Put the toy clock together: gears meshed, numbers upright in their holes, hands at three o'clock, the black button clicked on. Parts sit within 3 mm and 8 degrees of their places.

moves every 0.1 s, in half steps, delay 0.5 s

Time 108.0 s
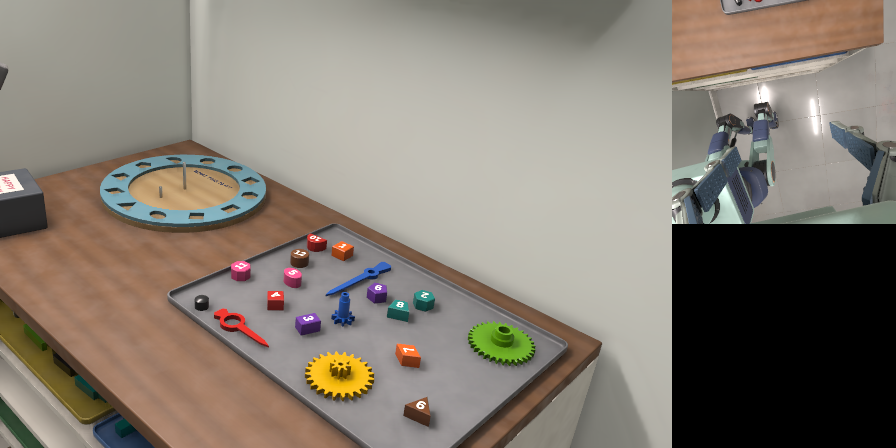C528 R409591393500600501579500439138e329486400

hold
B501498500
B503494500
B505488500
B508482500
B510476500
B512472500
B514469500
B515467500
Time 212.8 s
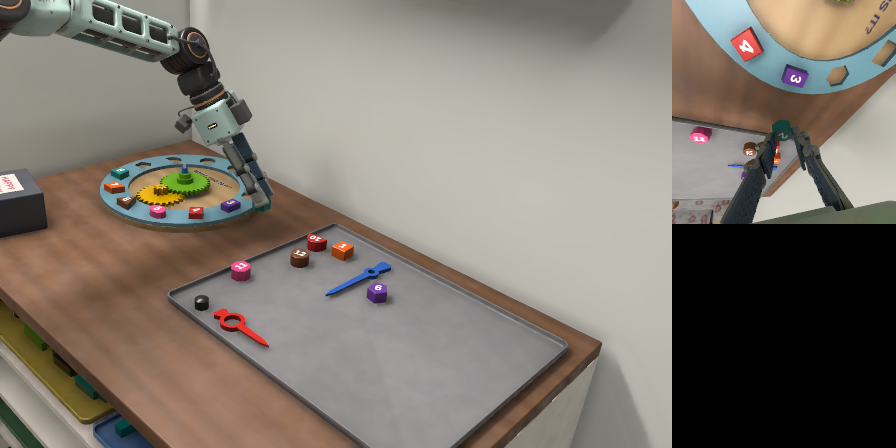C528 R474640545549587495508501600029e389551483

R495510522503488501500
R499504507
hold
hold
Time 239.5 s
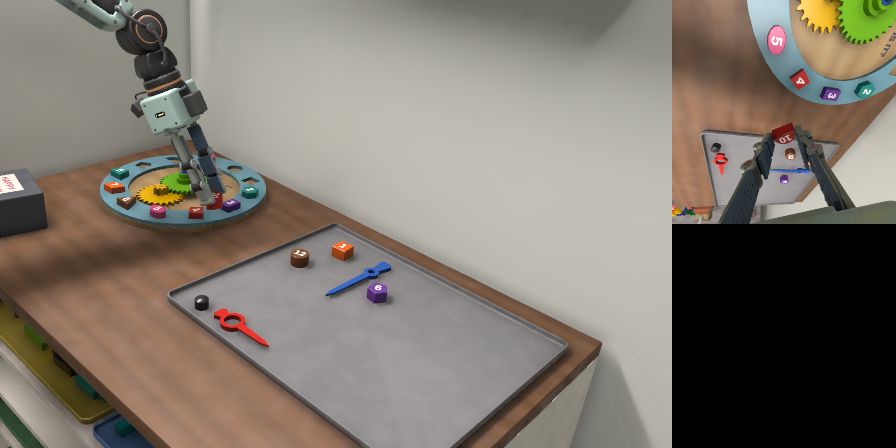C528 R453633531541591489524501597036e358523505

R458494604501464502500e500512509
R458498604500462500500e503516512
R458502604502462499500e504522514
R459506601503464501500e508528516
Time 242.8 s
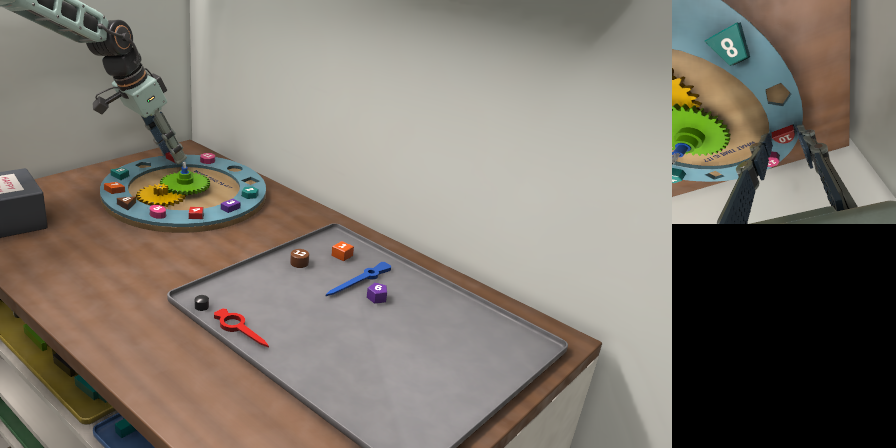C528 R421649608533590528435501576044e358549518

R569488421499520503497e524474480
R572492418497520504500
R572494418496520502500
R573496417497522499500
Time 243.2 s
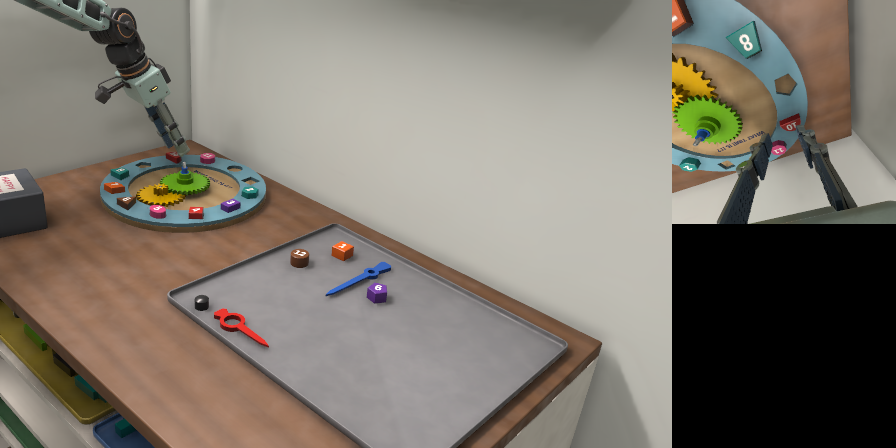C528 R427642601534591525439500580044e360541515

R572496418499522498500
R573498419498520501500
R574498418498520501500e530500484
R572500418499520498500
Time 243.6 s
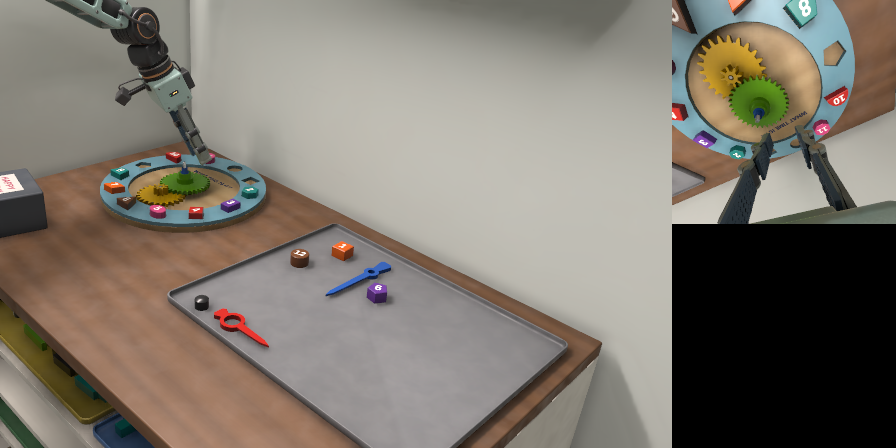C528 R440640586535591520450500587041e365537511

R568500419499520498500
R573500417499522498500
R573502419499522498500
R571504420498520496500
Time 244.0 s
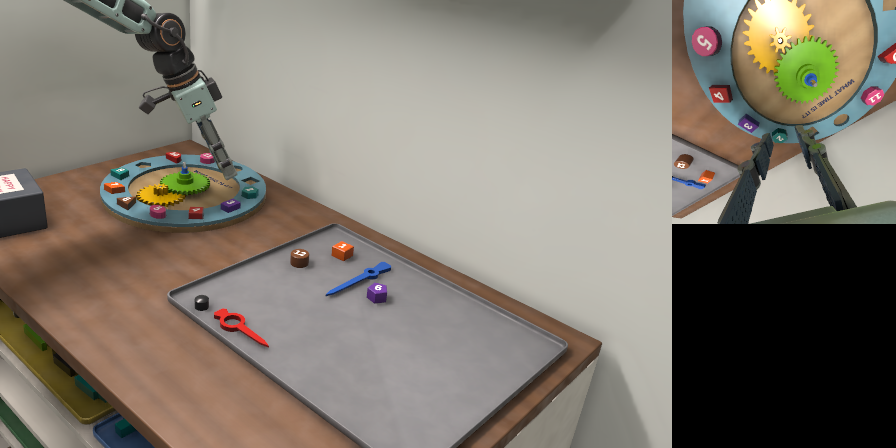C528 R457639568538592513465501594041e372534506

R573504417498520496500
R572504418500520496500e535520481
R572502418500520496500e535524481
R571504420500520496500e539528479
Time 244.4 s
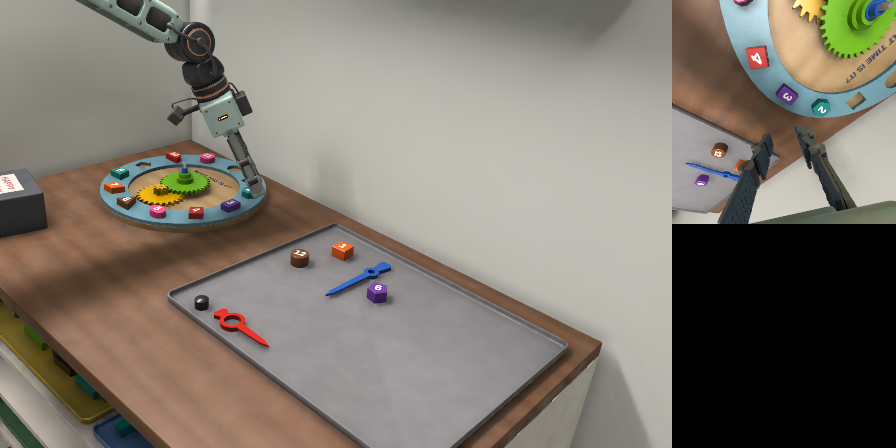C528 R473639549540591506481502598041e379535502

R573504419500520496500e542530476
R572508418500520496500
R573508419501520493500
R571508420501520493500
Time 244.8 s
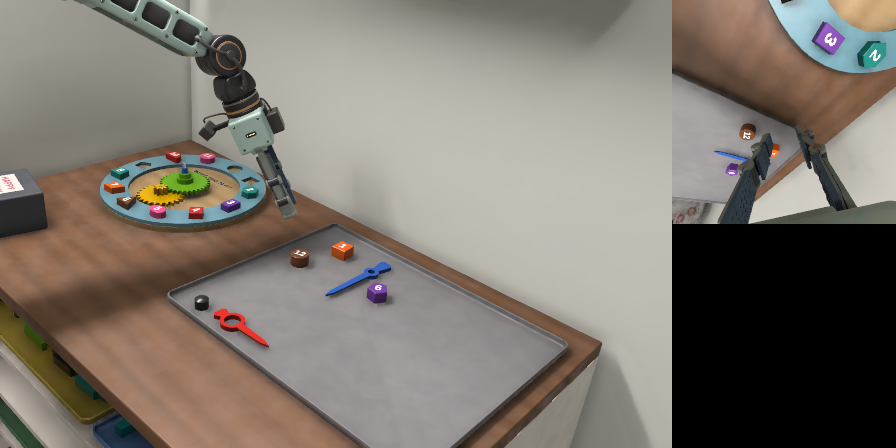C528 R490640531542591499496503600041e388539497

R569510421502520495500
R566512425502518495500
R556514436499514494500
R541516456500510496500
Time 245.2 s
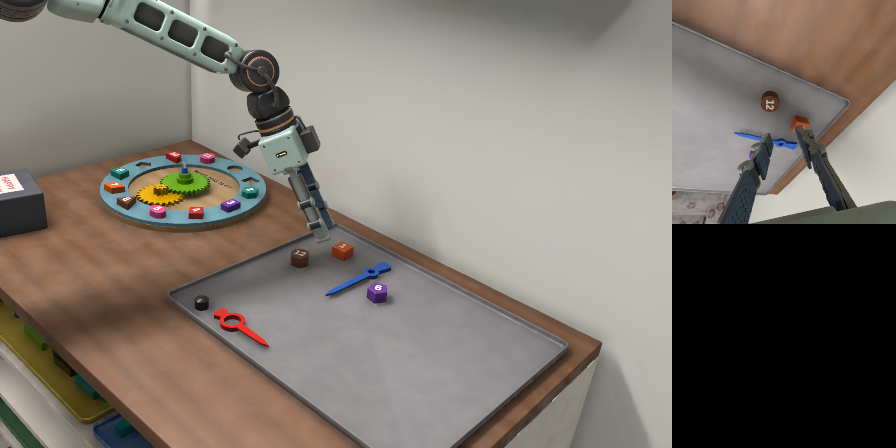C528 R506641513544589493512502599041e398546492

R524512475500506496500
R510506489
hold
R500502500500500500500
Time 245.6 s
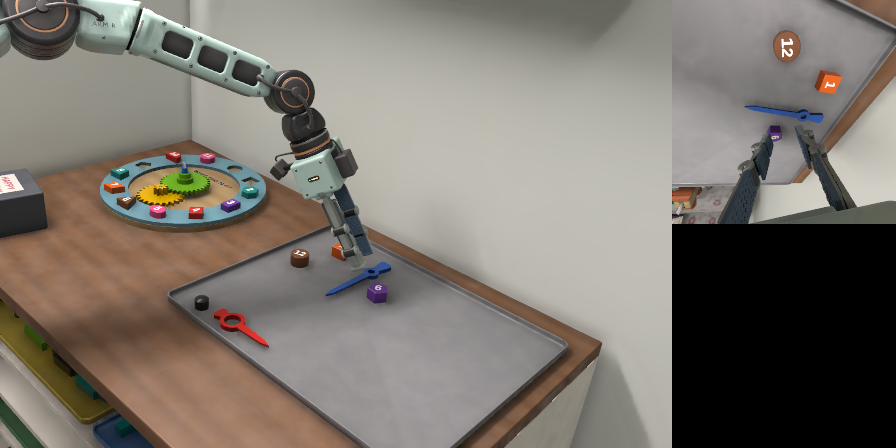C528 R521643496546588487527500596041e408556483

hold
hold
R498508501
R498516501503500501500
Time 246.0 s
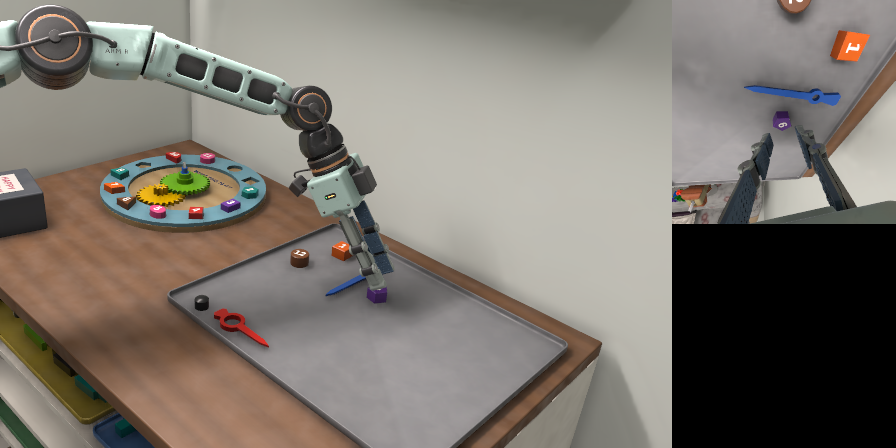C528 R527646490547587484531500595041e412562479

R500524500
R502522499
R501516502
R500508500
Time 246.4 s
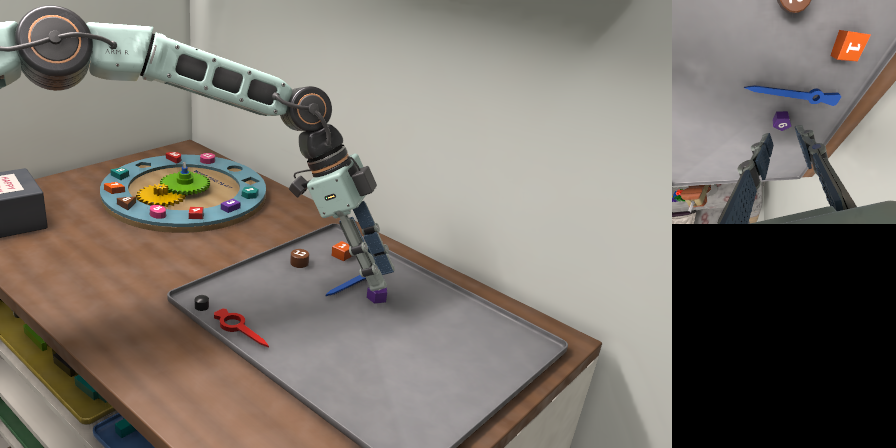C528 R527646490547587484532500595041e412563479

hold
hold
hold
R500500500500500500460
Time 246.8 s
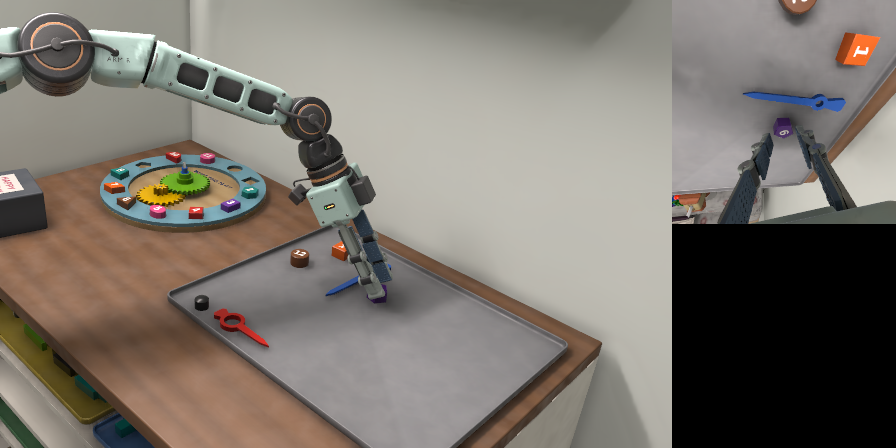C528 R527650490547587485532499595041e413565478

hold
hold
hold
hold
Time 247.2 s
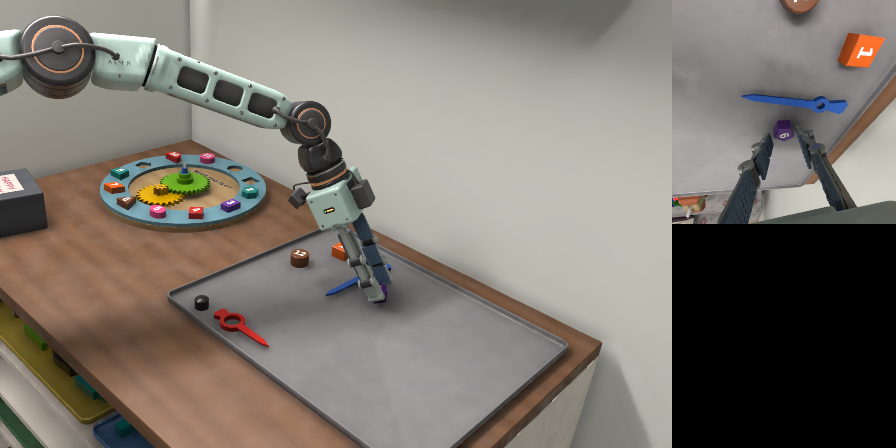C528 R527651490547587485532499595041e413566478

hold
hold
hold
R495482503500502500500
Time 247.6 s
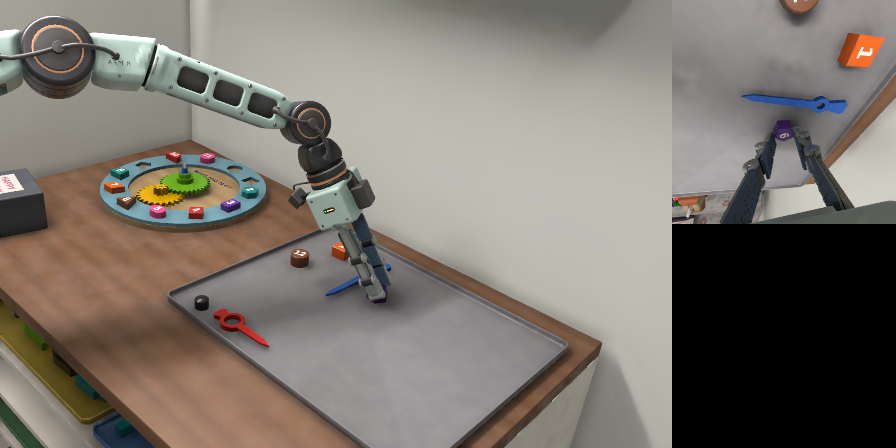C528 R527651490547587485532499595031e413566478

R483466506500506500500
R453462513500520500500e463454548
R423470521498534501500
R404474526498546501500
R395480525498552501500
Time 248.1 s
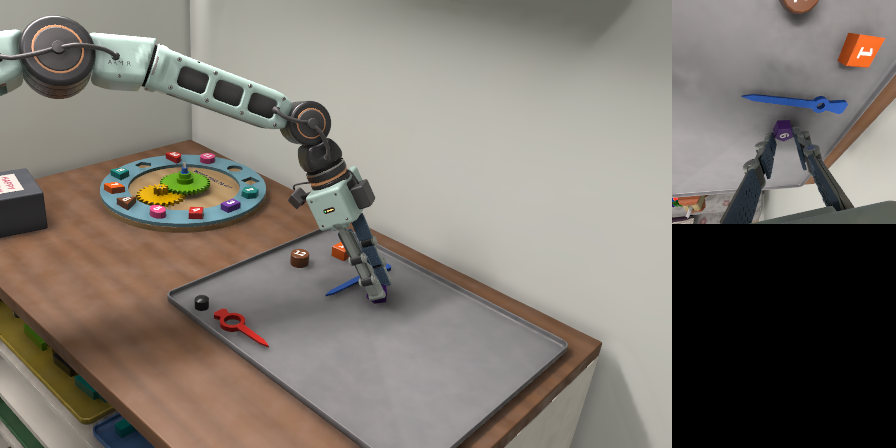C528 R527651490547587485532499595030e413566478

R394484528498554501500
R390486530498558501500
R391486532499562503500
R394490532499564503500
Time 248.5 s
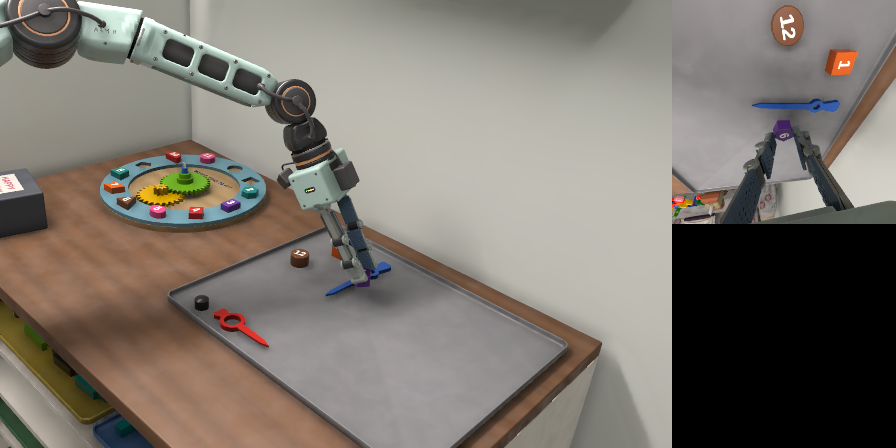C528 R518644493545587479545498590030e405556488

R398492537499564503500e480528527
R402492540499566503500
R404492545499566503500
R408494548499566503500
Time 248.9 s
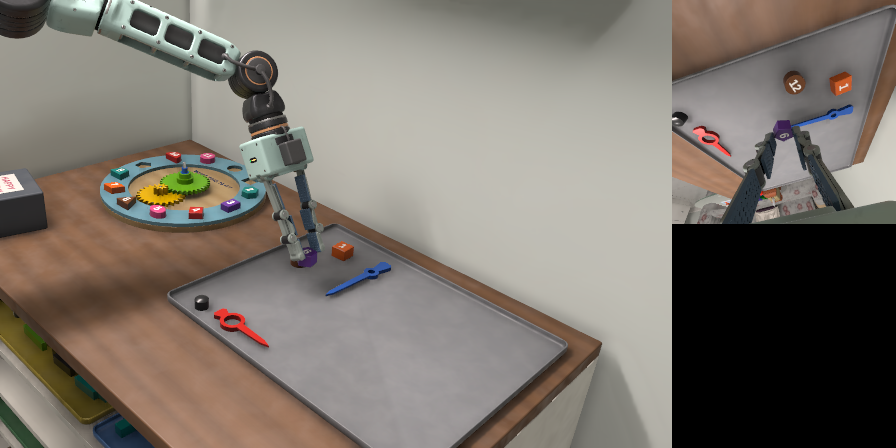C528 R494640498533587463576498565030e391550501

R414496552499566503500
R419496554499566503500
R421496557501566502500
R425496562501566502500
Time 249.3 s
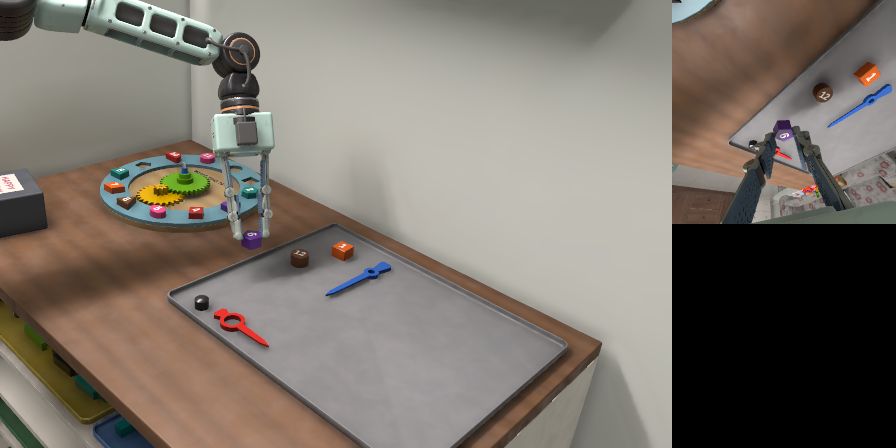C528 R469638507509587452599499516030e385555507

R430498566502564504500
R434500571502566504500
R438498576501566502500
R442500578501566502500
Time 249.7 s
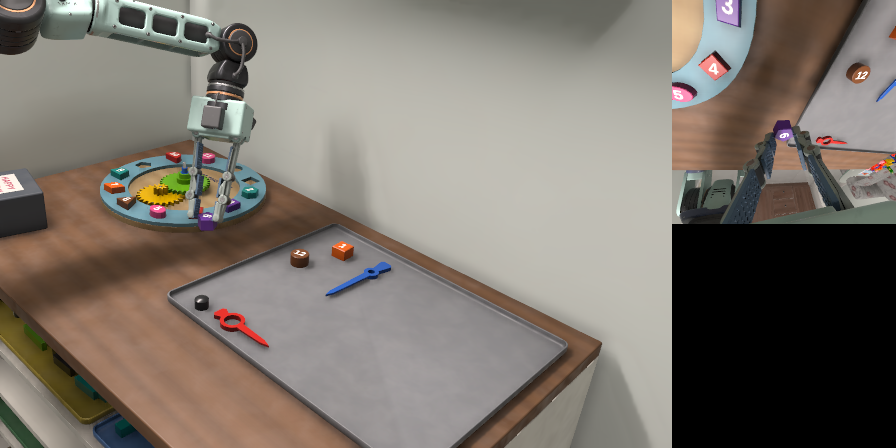C528 R450636519484587453595499467030e387560506

R445502581503566501500
R449502588503566501500
R455502592501564502500
R461502596500564500500e476488514
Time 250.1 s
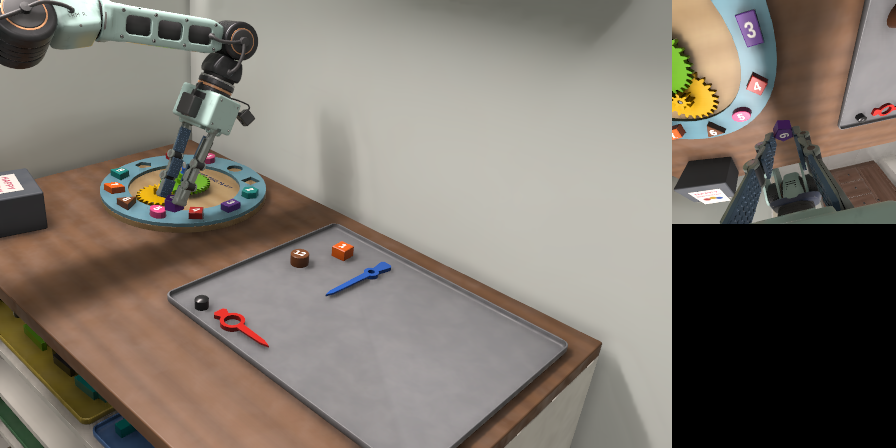C528 R437635532466587464572500431030e391564505

R464504601502566499500e466480522
R465504605502566499500
R471508607502564499500
R473510608502560499500
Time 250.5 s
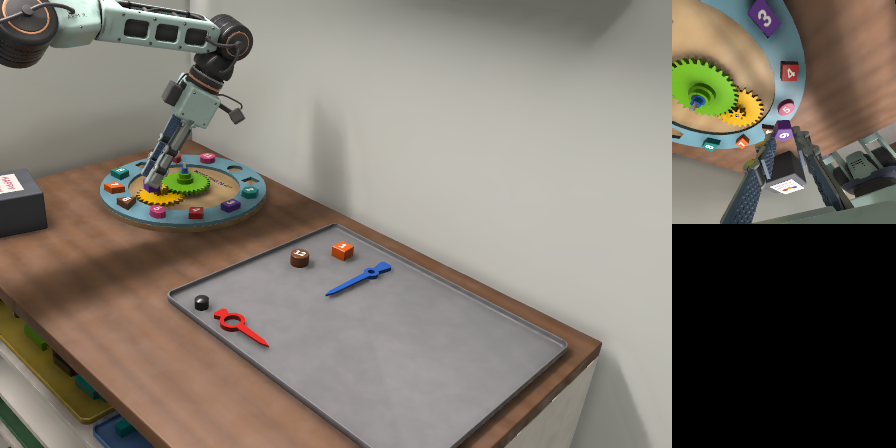C528 R424635549452587485531500405030e390563505

R476514604502556499500
R481518595502550499500
R488520572502538499500
R493522550502524499500
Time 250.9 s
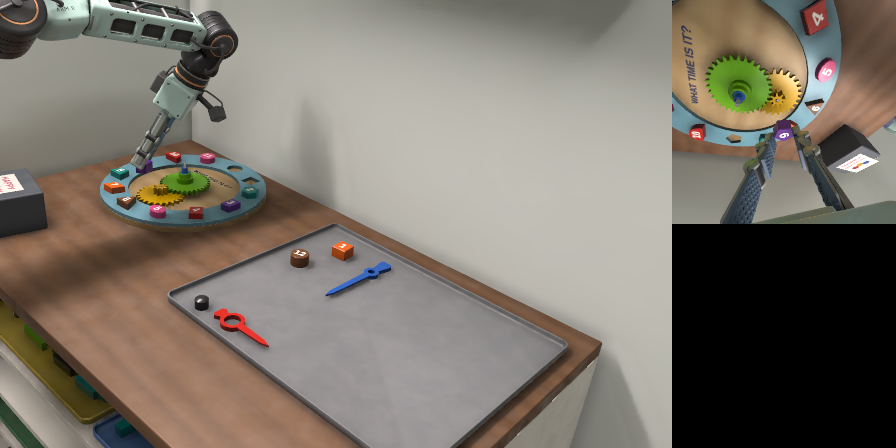C528 R416636571450586509482499402030e384561509

R497516526502512499500
hold
hold
hold
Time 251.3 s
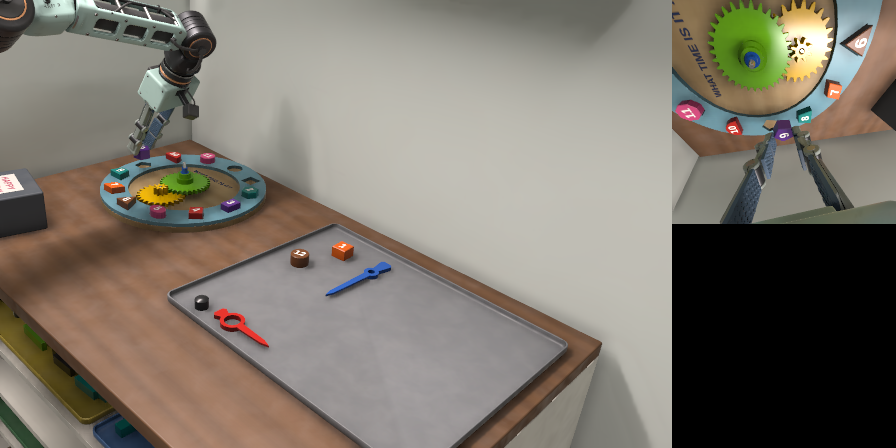C528 R410639593458586528443499418030e378561513

R500514500499500498500
R499526498
R499526498
R500518500
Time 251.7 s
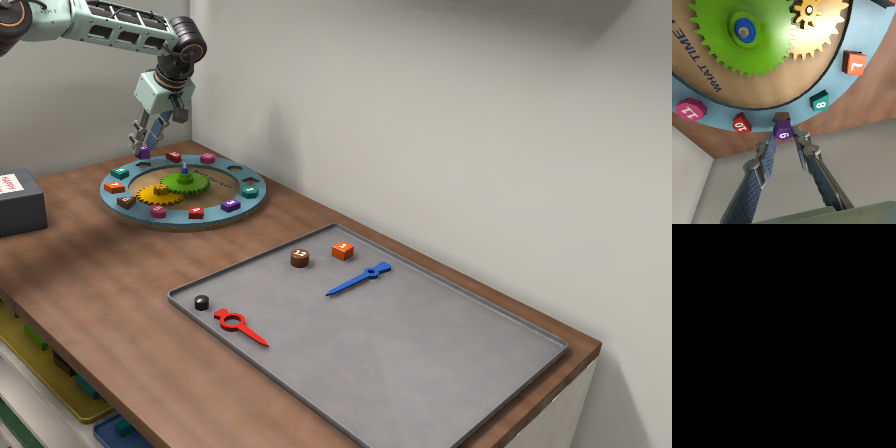C528 R409642600461586533434499425030e377563514

R500514500
R500512500
R502508499
hold
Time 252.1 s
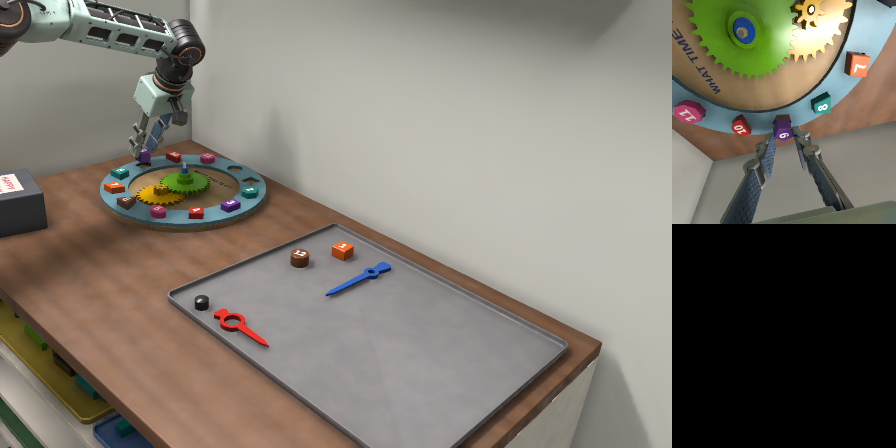C528 R409645599462587533434500425030e376564514

R500500500
hold
hold
hold
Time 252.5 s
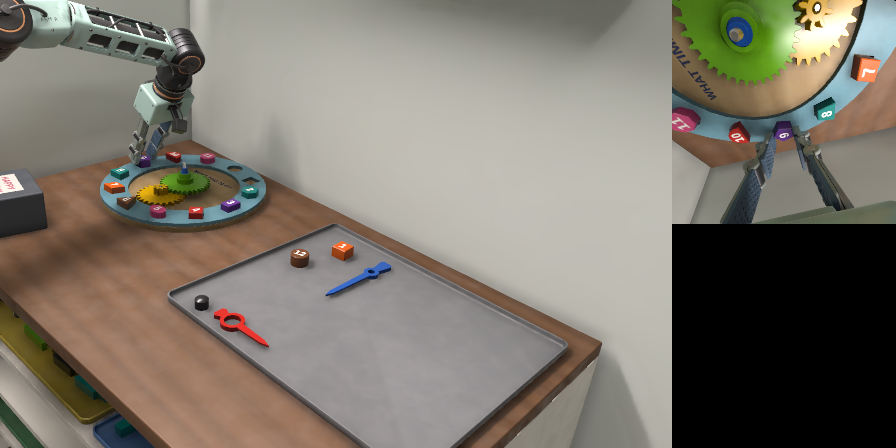C528 R408648599462587533434500425030e376566515

R500500500500500500510
R500500500500500500508
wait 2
R502488499
R501468497499498498500
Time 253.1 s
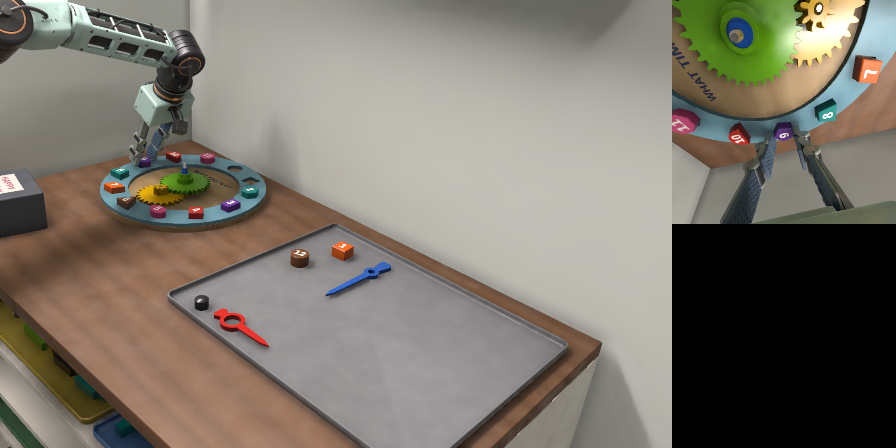C528 R409649599462587533434500425030e377566515

R515454484504490494500e487464500
R538452462511480486500e487444495
R557458442516470477500
R568468428518460472500
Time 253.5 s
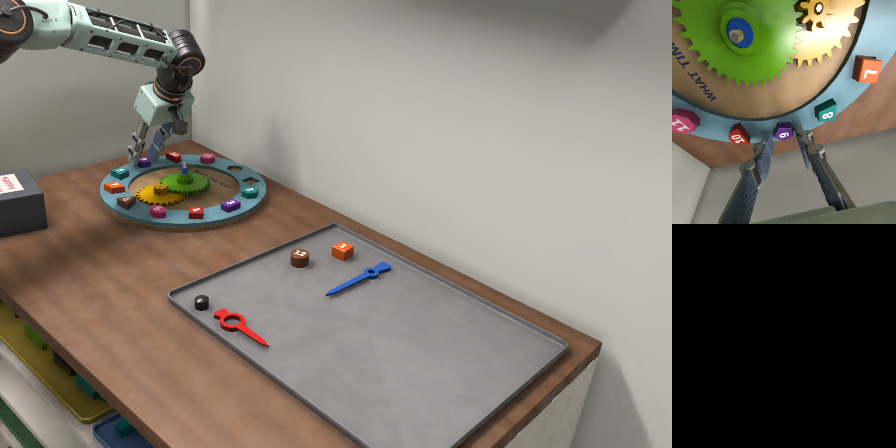C528 R409649599462587533434500425039e377566515

R572480424517456470500
R580490420516456468500
R578494421516456468500e515466475
R577496419515454466500e518472476
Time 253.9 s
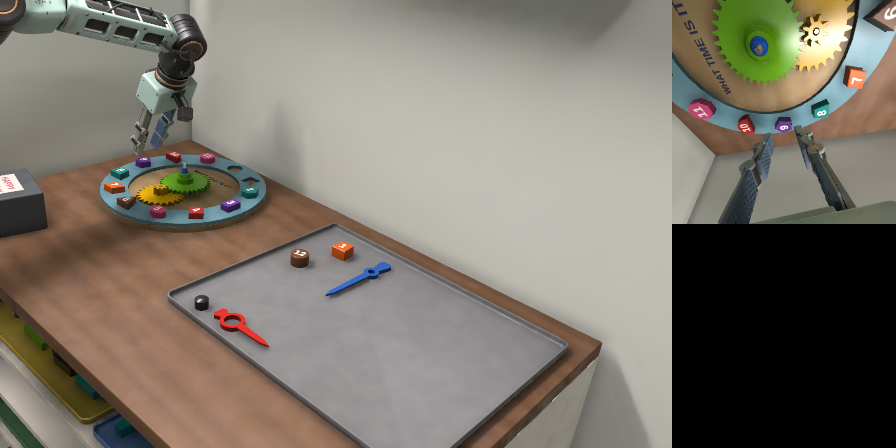C528 R413640596465587534440507420039e375558514

R577500419513456467500e522476472
R577502419512456465500e528480471
R578504421511454466500e529486468
R578506421510454464500e534490469
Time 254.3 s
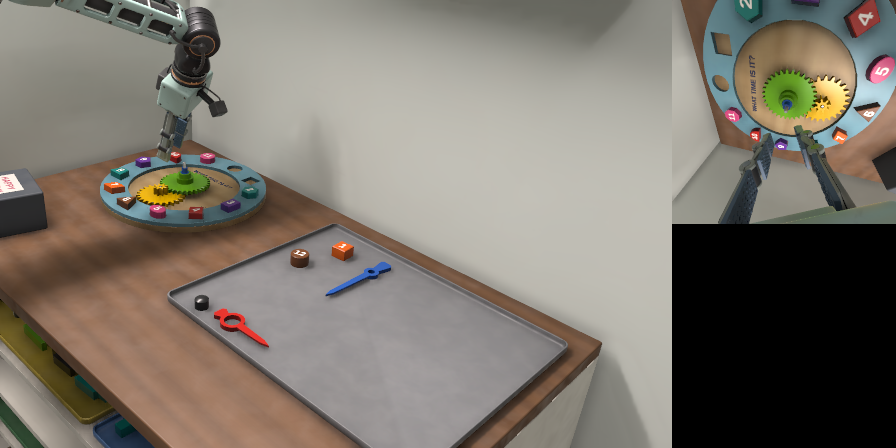C528 R429635579474589537471529409039e376545509

R578508421507456463500
R578508421507456463500
R576512422505456464500
R577514419504456463500e539504462
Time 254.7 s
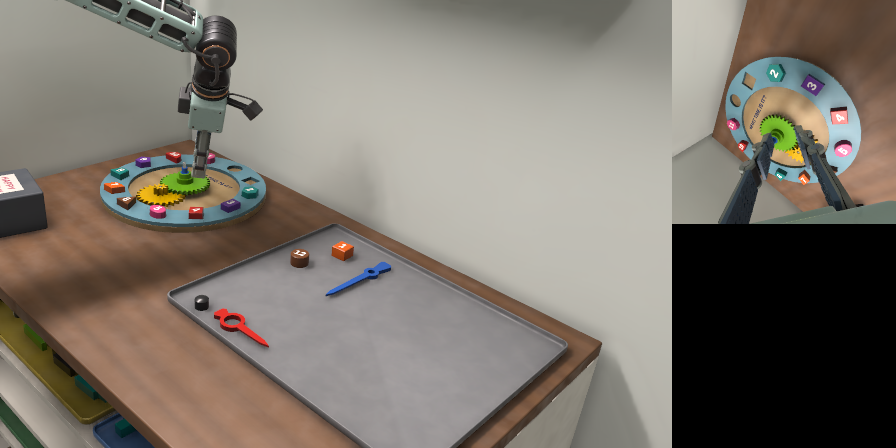C528 R447635562484590541512543410039e381539503

R575514420503456463500e539510462
R578516421503458463500e542514458
R577518424503458463500
R570520429499460465500
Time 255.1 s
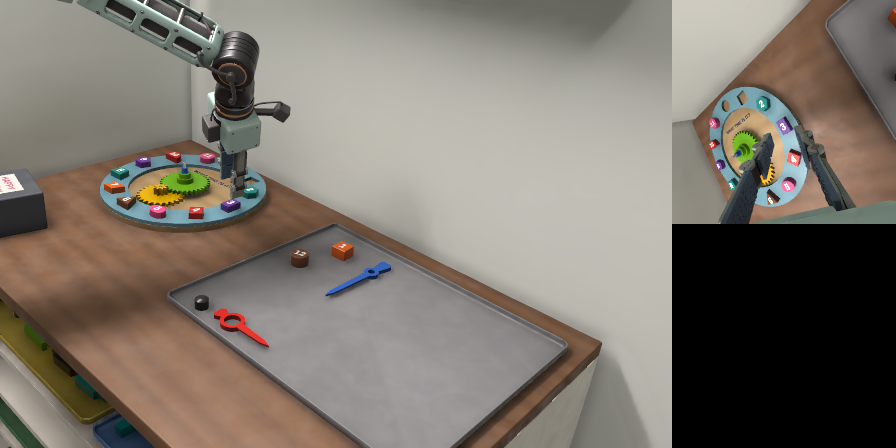C528 R464636544494590543552540425039e390537495

R558522440499468470500
R539522457499478478500
R526516475500488487500
R509508491499496494500
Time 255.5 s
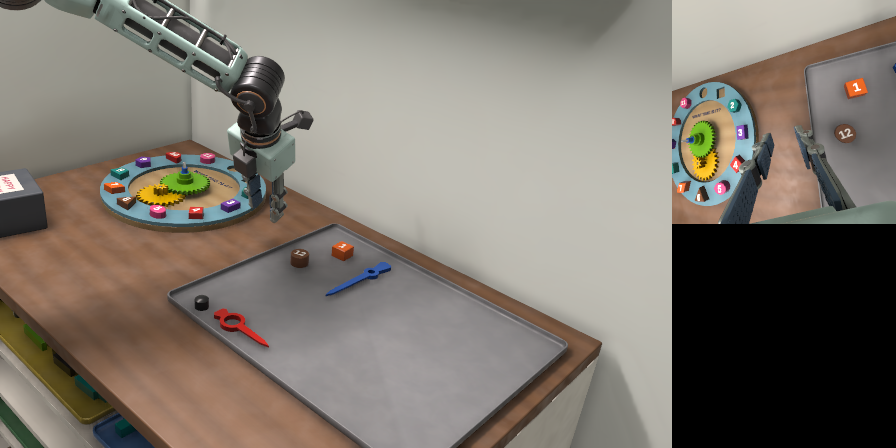C528 R481640527505589546583523448039e399539486

hold
hold
R502500499500500500500
hold
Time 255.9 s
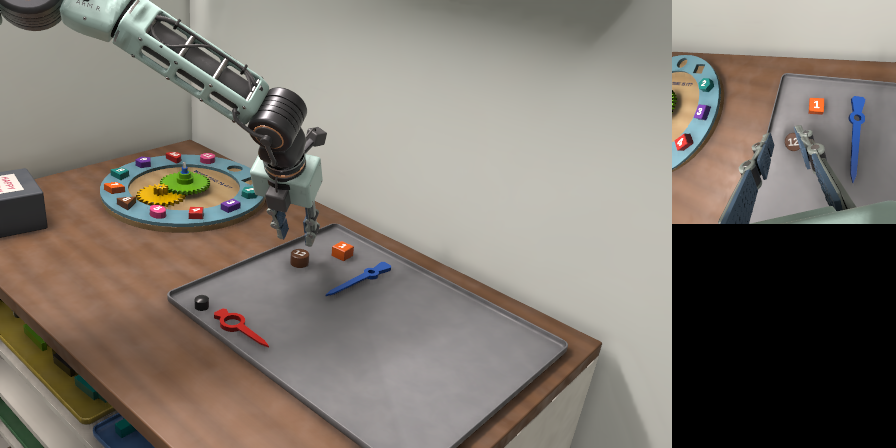C528 R494644514512587548596503471039e407544477

hold
R498508501
R498518501
R500524500
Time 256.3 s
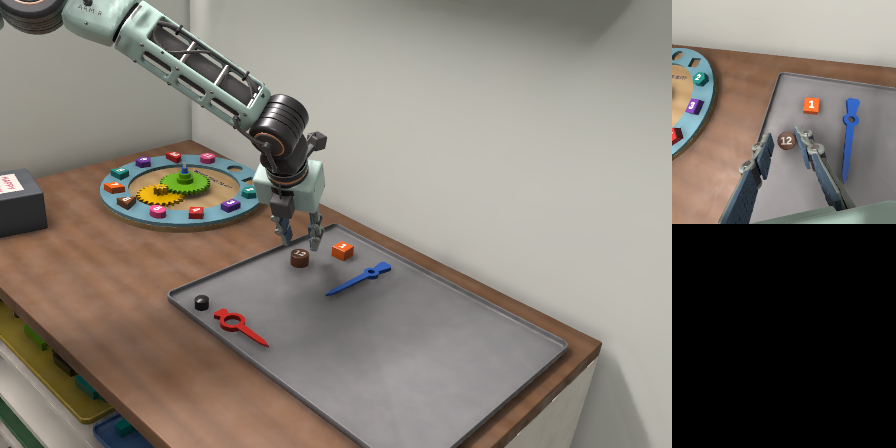C528 R495645513514587548596500473039e408544476

R502522499
R500518500
R500510500e503510505
hold
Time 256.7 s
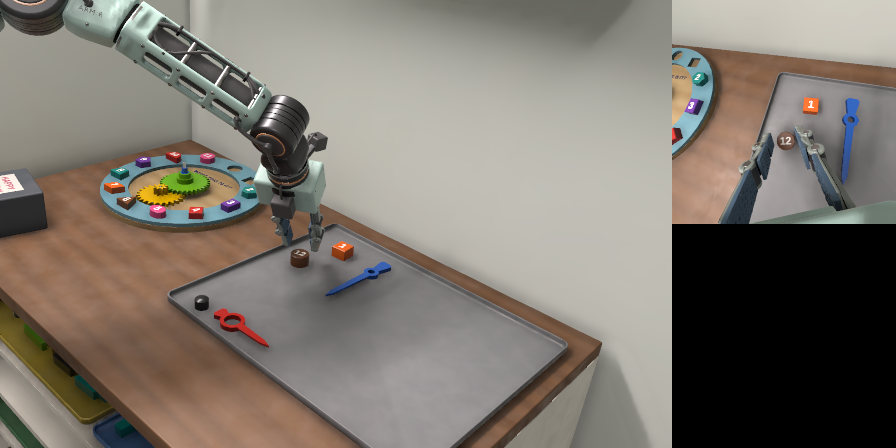C528 R496646513513587548596500473039e408545476

hold
hold
R500500500500498500462
hold
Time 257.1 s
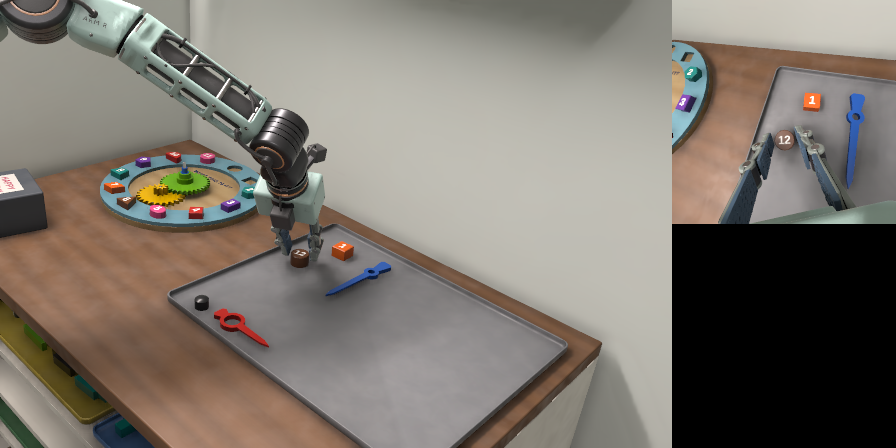C528 R496651513513587548596500473039e409547476

hold
hold
hold
hold
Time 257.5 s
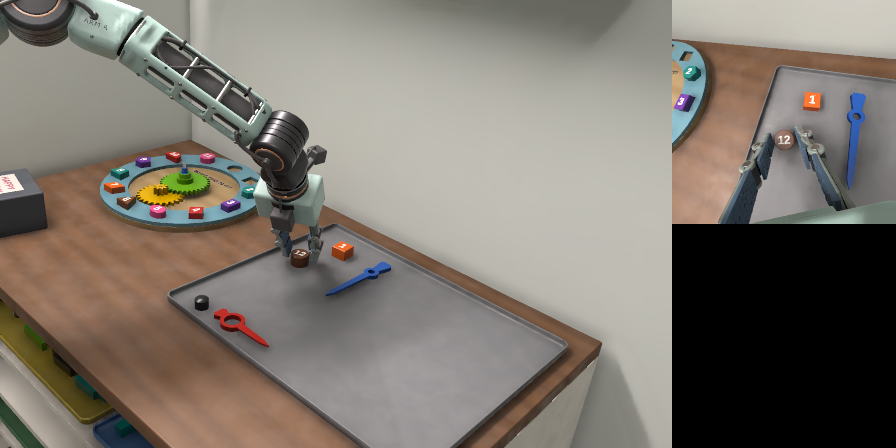C528 R496651513513587548596500473039e409548477

hold
hold
R496482506
R492464517500502500500
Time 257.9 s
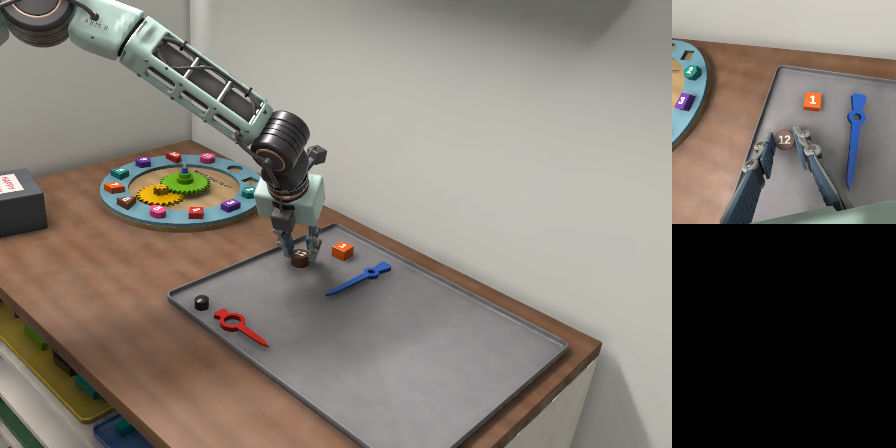C528 R496651513513587548596500474031e409548477

R481458544500504500500
R471464569500506500500
R464472588500506500500
R459478597500506500500e454484553
R458484597498508501500
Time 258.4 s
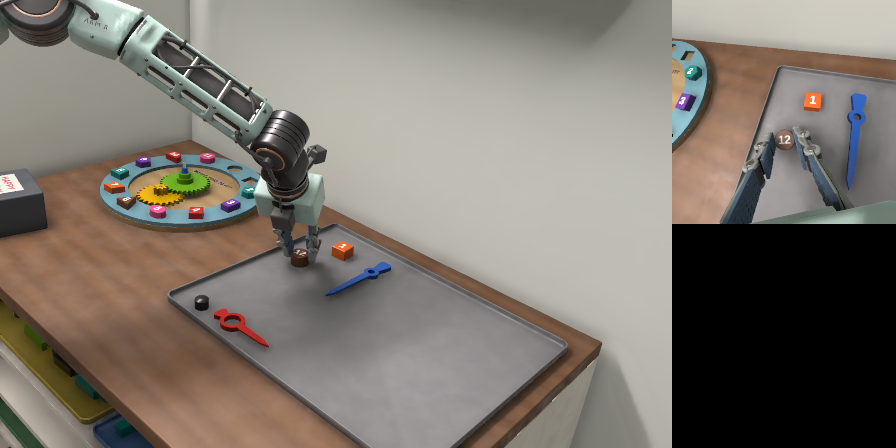C528 R495650513513587548596500473031e409547477

R457486600500508500500
R458488599500506500500
R458492599500506500500
R457494602500508500500
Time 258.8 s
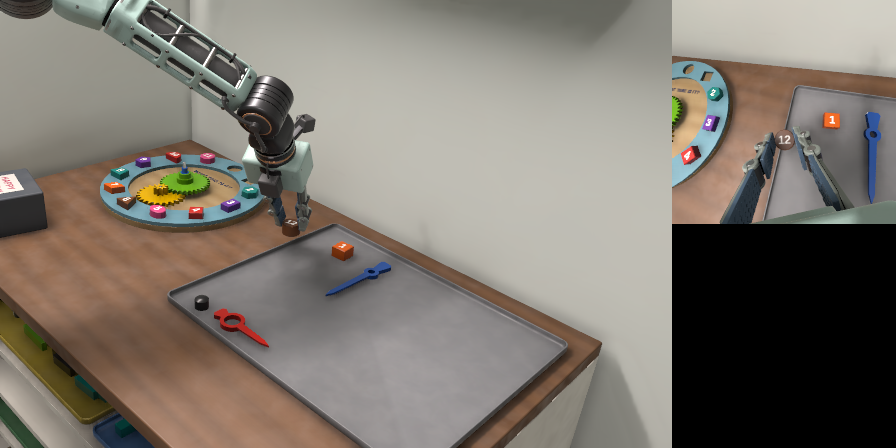C528 R490641527515586548595500470031e401540484

R457496602502508499500e458520546
R458498599502508499500
R458500599500508500500
R457502602500508500500
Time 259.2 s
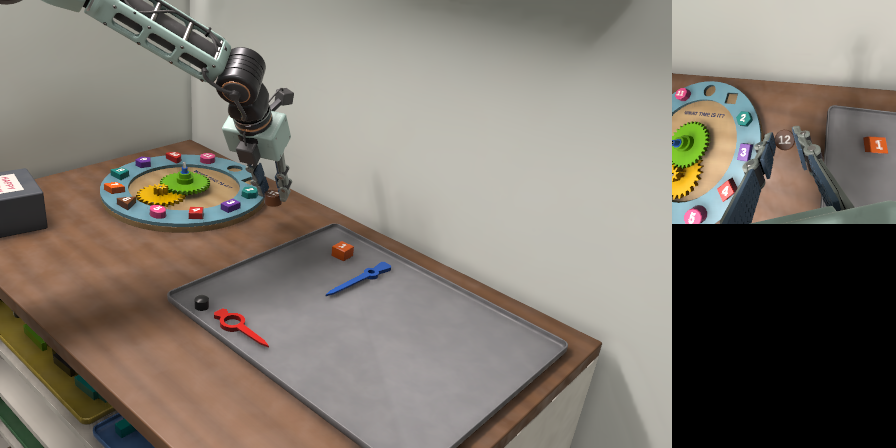C528 R480638548517587547593500464031e391539494

R458506599502506499500
R462510593502506499500
R465514585502506499500
R473518566502506499500
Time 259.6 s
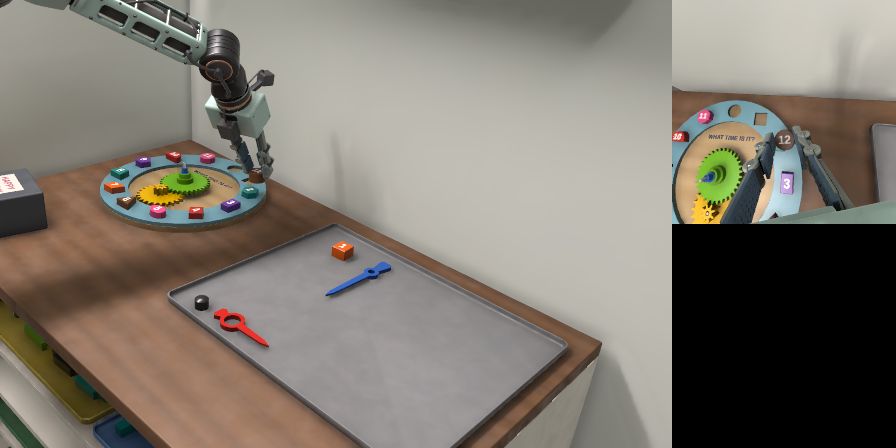C528 R470638570520587546591501459031e382543504

R481520544
R492512519
R498504505
hold
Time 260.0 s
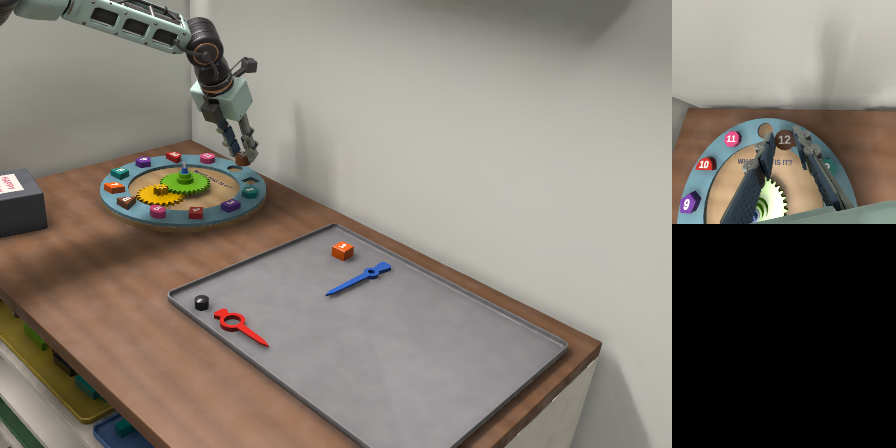C528 R461639592522587544589501454031e377553512

hold
R501514497
R501526497
R502526499
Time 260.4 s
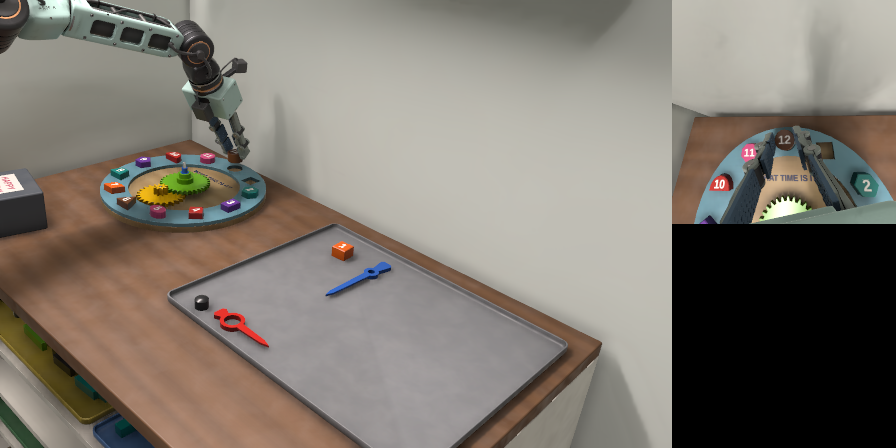C528 R456643602523587544588501452031e376562514

R501516502
R498512501
R500514500
R500514500499500503500
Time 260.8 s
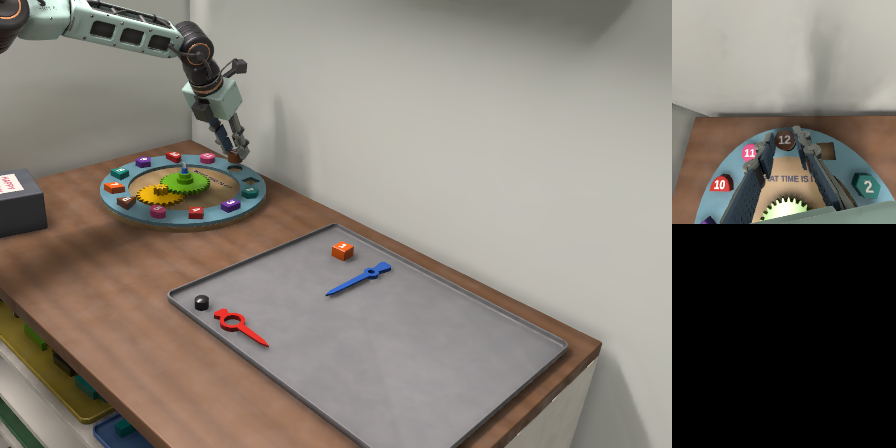C528 R456644602523587544588501452031e376562514

hold
hold
hold
hold
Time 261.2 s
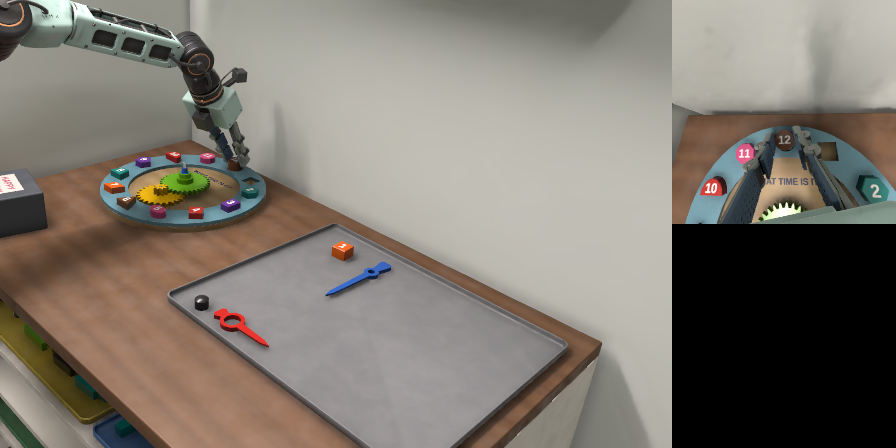C528 R456647602523586544588501452031e377564514

hold
hold
hold
R499500503500500500510
R498500501500500500508
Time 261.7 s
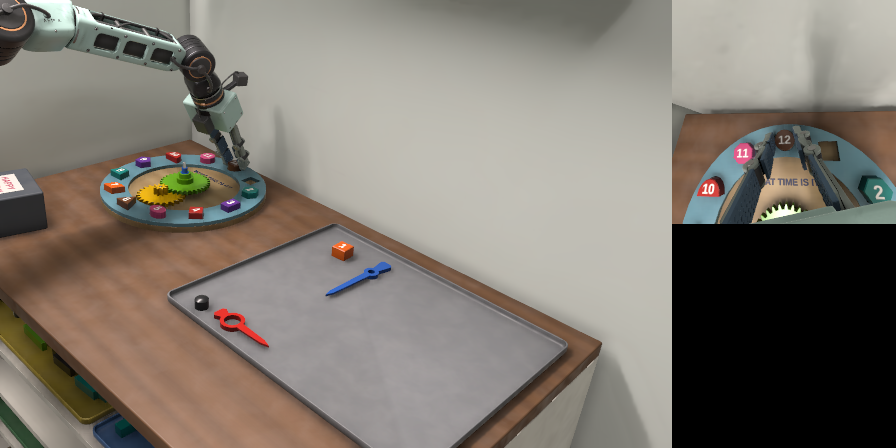C528 R456649602522587544588502452031e378566514

R500500500
hold
R502490499
R503472496
R515460480500502500500e493472499
R533466449500504500500
R551478425500504500500
